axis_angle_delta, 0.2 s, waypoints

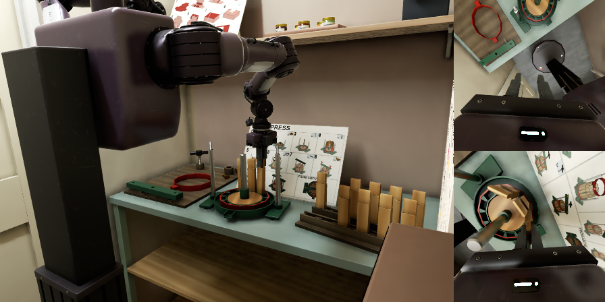R 596 -90 160, 1 4 -100, 91 -41 -1, 8. L 332 137 480, 0 0 -100, -63 -78 0, 34. Base. Camera -444 -628 495, 81 54 -23, 54 -84 -5

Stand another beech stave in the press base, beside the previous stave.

right position: 0.3 0.8 -1.0; rotation: -1.00 -0.01 -0.02 2.2; gripper: 0.0
left position: 0.0 0.2 0.0; rotation: -0.54 -0.84 -0.02 0.4
base: 0.0 0.0 0.0
